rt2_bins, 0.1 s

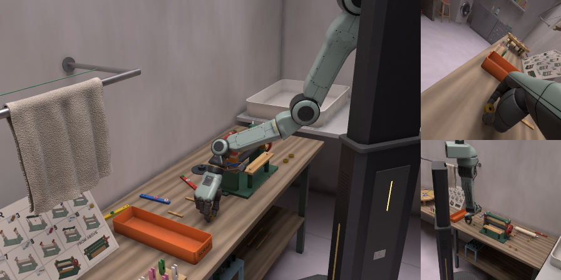R 172 489 19, 0 0 -100, -64 77 0, 10, tips 19 36 148, 21 75 150, 9 54 76, -13 51 67. Base. Camera -1038 856 866, 88 -27 -39, -31 -95 -3

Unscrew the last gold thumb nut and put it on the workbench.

0 128 128 128 128 128 128 235 128 125 128 128 131 128 128 127 129 128 127 128 128 128 128
